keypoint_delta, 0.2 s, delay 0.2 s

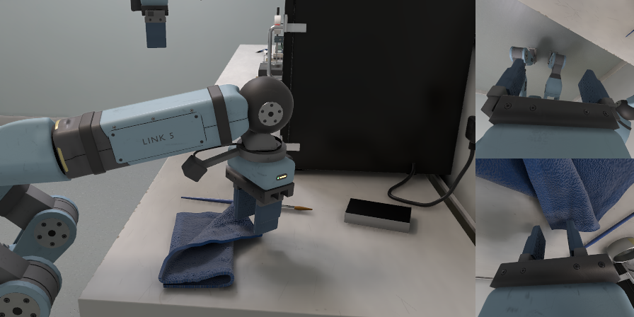R 30 337 657, -5 100 7, -57 -8 82, 39. L -171 130 1067, 0 100 0, 16 0 -99, 94. Camera 377, 0 35 94, 100 -1 0

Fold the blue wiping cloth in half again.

R495521499501501500499501499
